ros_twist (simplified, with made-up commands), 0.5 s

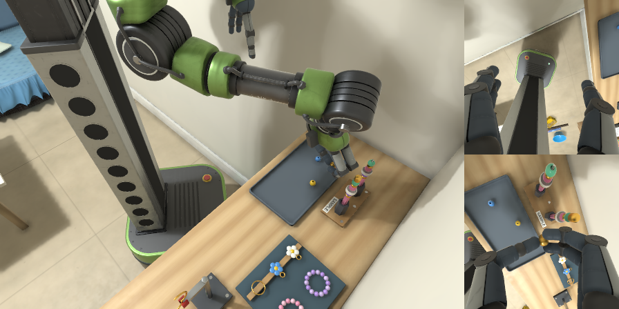R 463 -371 150, 28 -11 -95, 30 -93 19, 3, tips 0 -11 128, 12 10 130, -12 9 130. L 319 23 255, 2 -2 -100, 18 -98 2, 126, tips 0 75 145, 12 -74 147, -12 -74 147. Base. Camera 202 -733 669, 6 64 -77, 99 -13 -3

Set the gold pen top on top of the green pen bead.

right_twist: {linear: {x: 0.036, y: 0.004, z: 0.026}, angular: {x: -0.52, y: 0.03, z: 1.34}}
right_gripper: {position: 0.000}
right_thumb: {thumb_x: 0.000, thumb_y: 0.000, thumb_z: 0.000}
right_index: {index_x: 0.000, index_y: 0.000, index_z: 0.000}
right_middle: {middle_x: 0.000, middle_y: 0.000, middle_z: 0.000}
left_twist: {linear: {x: 0.000, y: 0.000, z: 0.000}, angular: {x: 0.00, y: 0.00, z: 0.00}}
left_gripper: {position: 0.126}
left_thumb: {thumb_x: 0.000, thumb_y: 0.000, thumb_z: 0.000}
left_index: {index_x: 0.000, index_y: 0.000, index_z: 0.000}
left_middle: {middle_x: 0.000, middle_y: 0.000, middle_z: 0.000}
cmd_vel: {linear: {x: 0.000, y: 0.000}, angular: {z: 0.000}}
